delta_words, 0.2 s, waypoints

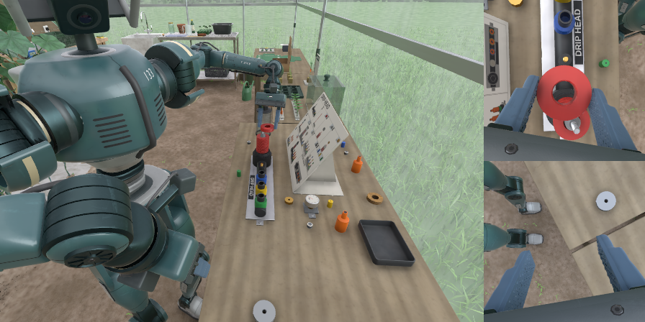R -97 345 230, 15 90 40, 94 -1 -35, 66. L 96 430 880, -12 90 -41, -95 1 31, 53. Base. Camera 648, -1 56 83, 100 1 0

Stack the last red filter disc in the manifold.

R down 1 cw 1 L left 10 up 3 away 39 cw 1 close 6 B500500500
